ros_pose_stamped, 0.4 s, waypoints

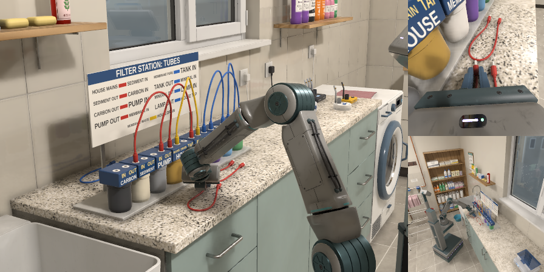R 341 -541 919, -16 -80 -57, -98 18 1, 13. Base. Camera 420 1108 1523, -5 -96 -26, -100 5 -2
pose: {position: {x: 0.3412, y: -0.5413, z: 0.9191}, orientation: {x: 0.568, y: -0.682, z: 0.291, w: 0.357}}
gripper: {position: 0.0125}
base: {forward: 0.0000, left: 0.0000, turn_left: 0.000}

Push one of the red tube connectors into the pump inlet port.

pose: {position: {x: 0.3411, y: -0.5420, z: 0.9661}, orientation: {x: 0.565, y: -0.699, z: 0.272, w: 0.344}}
gripper: {position: 0.0000}
base: {forward: -0.0001, left: 0.0000, turn_left: 0.000}
